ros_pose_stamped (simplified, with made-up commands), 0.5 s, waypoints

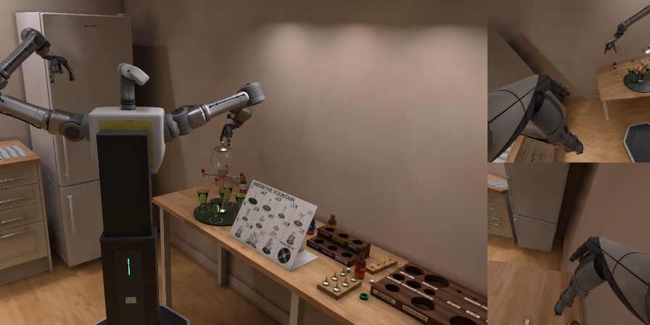R 600 -473 1137, -9 28 -95, 95 30 0, 64, tips 10 -4 134, 16 104 136, 6 47 80, -11 43 71. L 344 352 1523, -9 -15 -98, -85 53 0, 99, tips 9 6 133, 26 -109 135, 7 -109 135, -11 -44 72. Base. Camera -1857 -287 1782, 95 -12 -30, -11 -99 3
right_pose: {position: {x: 0.6005, y: -0.4725, z: 1.1370}, orientation: {x: -0.584, y: -0.797, z: -0.090, w: 0.121}}
right_gripper: {position: 0.0640}
right_thumb: {thumb_x: 0.0096, thumb_y: -0.0043, thumb_z: 0.1342}
right_index: {index_x: 0.0161, index_y: 0.1044, index_z: 0.1361}
right_middle: {middle_x: 0.0063, middle_y: 0.0475, middle_z: 0.0803}
right_ring: {ring_x: -0.0107, ring_y: 0.0431, ring_z: 0.0708}
left_pose: {position: {x: 0.3442, y: 0.3521, z: 1.5229}, orientation: {x: 0.484, y: -0.870, z: 0.044, w: 0.079}}
left_gripper: {position: 0.0993}
left_thumb: {thumb_x: 0.0093, thumb_y: 0.0065, thumb_z: 0.1334}
left_index: {index_x: 0.0259, index_y: -0.1090, index_z: 0.1354}
left_middle: {middle_x: 0.0066, middle_y: -0.1091, middle_z: 0.1350}
left_ring: {ring_x: -0.0108, ring_y: -0.0438, ring_z: 0.0716}
base: {forward: 0.0000, left: 0.0000, turn_left: 0.000}

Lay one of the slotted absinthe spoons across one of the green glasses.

right_pose: {position: {x: 0.4970, y: -0.5026, z: 1.1805}, orientation: {x: -0.468, y: -0.870, z: -0.074, w: 0.134}}
right_gripper: {position: 0.0414}
right_thumb: {thumb_x: 0.0121, thumb_y: 0.0099, thumb_z: 0.1311}
right_index: {index_x: 0.0162, index_y: 0.0847, index_z: 0.1255}
right_middle: {middle_x: 0.0062, middle_y: 0.0468, middle_z: 0.0807}
right_ring: {ring_x: -0.0107, ring_y: 0.0430, ring_z: 0.0702}
left_pose: {position: {x: 0.3429, y: 0.3515, z: 1.5234}, orientation: {x: 0.484, y: -0.870, z: 0.044, w: 0.078}}
left_gripper: {position: 0.0995}
left_thumb: {thumb_x: 0.0088, thumb_y: 0.0071, thumb_z: 0.1334}
left_index: {index_x: 0.0259, index_y: -0.1090, index_z: 0.1353}
left_middle: {middle_x: 0.0066, middle_y: -0.1089, middle_z: 0.1350}
left_ring: {ring_x: -0.0108, ring_y: -0.0438, ring_z: 0.0717}
